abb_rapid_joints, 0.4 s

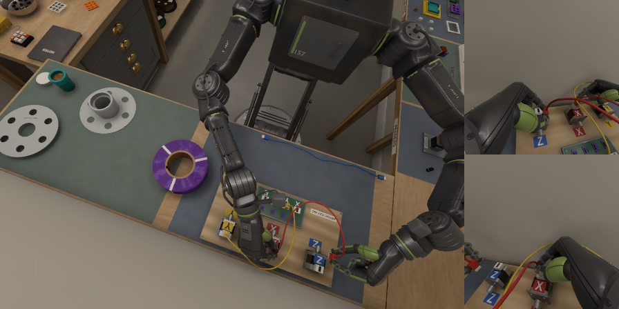R joints 73 11 -66 55 66 -37 55, 700 56 102, 7 73 -68, 100 -4 6, 0, tips 17 43 124, 17 54 126, 6 45 63, -10 43 56, -22 42 51. L joints 82 48 -79 72 102 -40 36, 660 206 136, 6 -70 -71, -100 -9 0, 2, tips 14 -35 124, 16 -60 127, 7 -45 63, -10 -42 56, -22 -41 51. Torso joints 370. Base. Camera 703 -105 717, -35 -6 -94, -33 94 7
T_ROB_R: MoveAbsJ [72.8,10.8,-65.6,54.8,66.0,-37.0,55.4], vmax, fine, tool0;
T_ROB_R: g_MoveTo 0.0;
T_ROB_R: Set_thumb [16.6,42.9,124.5];
T_ROB_R: Set_index [16.9,54.1,126.2];
T_ROB_R: Set_middle [6.2,44.6,63.3];
T_ROB_R: Set_ring [-9.7,43.3,55.7];
T_ROB_R: Set_little [-21.7,41.7,50.9];
T_ROB_L: MoveAbsJ [82.3,47.6,-79.4,71.7,101.9,-40.1,35.7], vmax, fine, tool0;
T_ROB_L: g_MoveTo 2.4;
T_ROB_L: Set_thumb [14.3,-34.8,124.4];
T_ROB_L: Set_index [16.0,-59.7,126.6];
T_ROB_L: Set_middle [6.7,-44.7,63.3];
T_ROB_L: Set_ring [-10.1,-42.4,55.8];
T_ROB_L: Set_little [-21.8,-41.4,50.8];
Set_torso [370.3];
Set_base [0.0,0.0,0.0];

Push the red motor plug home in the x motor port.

T_ROB_R: MoveAbsJ [71.8,10.9,-66.0,54.4,65.9,-37.2,54.9], vmax, fine, tool0;
T_ROB_R: Set_thumb [17.0,58.1,118.5];
T_ROB_R: Set_index [19.1,37.3,119.9];
T_ROB_R: Set_middle [6.2,44.1,63.6];
T_ROB_R: Set_ring [-9.8,43.5,55.5];
T_ROB_R: Set_little [-21.2,41.6,51.2];
T_ROB_L: MoveAbsJ [82.3,47.3,-79.3,71.3,102.0,-40.2,35.5], vmax, fine, tool0;
T_ROB_L: g_MoveTo 0.3;
T_ROB_L: Set_thumb [16.5,-46.0,121.3];
T_ROB_L: Set_index [17.4,-49.3,123.4];
T_ROB_L: Set_middle [6.7,-44.8,63.2];
T_ROB_L: Set_ring [-10.3,-42.7,55.5];
T_ROB_L: Set_little [-21.3,-41.1,51.0];
